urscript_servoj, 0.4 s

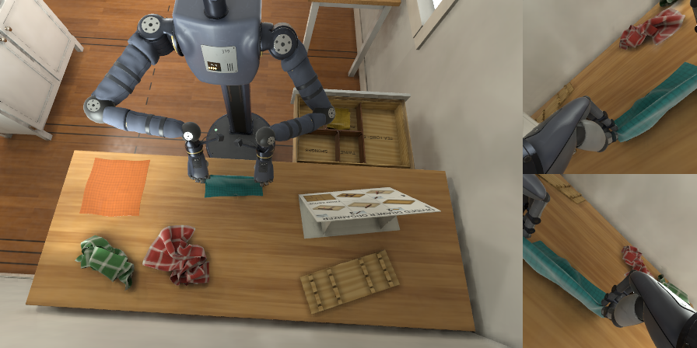R joints 80 34 -99 118 36 -74 85, 500 -59 231, 3 0 -100, 99 15 3, 0, tips 14 37 125, 22 50 126, 4 49 125, -13 47 121, -27 49 109. L joints 33 40 -45 122 24 -88 52, 499 164 218, 0 0 -100, -100 2 0, 0, tips 15 -39 125, 21 -51 126, 4 -48 125, -13 -47 122, -28 -49 109. Torso joints 745. Base. Camera 790 173 1202, -30 0 -95, -4 100 1
servoj([1.3932, 0.5936, -1.7332, 2.0520, 0.6331, -1.2995, 1.4886]) # right
rq_move(255) # right
set_thumb([0.014, 0.037, 0.125]) # right
set_index([0.022, 0.050, 0.126]) # right
set_middle([0.004, 0.049, 0.125]) # right
set_ring([-0.013, 0.047, 0.121]) # right
set_little([-0.027, 0.049, 0.109]) # right
servoj([0.5796, 0.6898, -0.7906, 2.1219, 0.4164, -1.5392, 0.9124]) # left
rq_move(255) # left
set_thumb([0.015, -0.039, 0.125]) # left
set_index([0.021, -0.051, 0.126]) # left
set_middle([0.004, -0.048, 0.125]) # left
set_ring([-0.013, -0.047, 0.122]) # left
set_little([-0.028, -0.049, 0.109]) # left
set_torso([0.745])
set_base([0.000, 0.000, 0.0000])

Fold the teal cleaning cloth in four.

servoj([1.3178, 0.5916, -1.7795, 2.0914, 0.5206, -1.3171, 1.5578]) # right
set_thumb([0.017, 0.053, 0.119]) # right
set_index([0.020, 0.041, 0.121]) # right
set_middle([0.004, 0.045, 0.123]) # right
set_ring([-0.013, 0.048, 0.121]) # right
servoj([0.4931, 0.7172, -0.8148, 2.1633, 0.3490, -1.4985, 0.9510]) # left
set_thumb([0.016, -0.053, 0.120]) # left
set_index([0.021, -0.042, 0.123]) # left
set_middle([0.004, -0.045, 0.124]) # left
set_ring([-0.013, -0.048, 0.122]) # left
set_base([0.000, 0.000, 0.0004])
